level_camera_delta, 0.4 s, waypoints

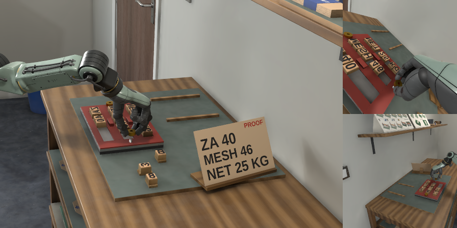R -83 742 1527, 3 100 2, 83 -3 55, 17, tips 20 38 148, 31 75 150, 8 75 150, -14 51 67. Base. Camera 819, 2 41 91, 100 -5 0

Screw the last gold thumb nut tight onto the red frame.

R499511500500502500485t502517494i499491497m500491497r500500500 B500500500
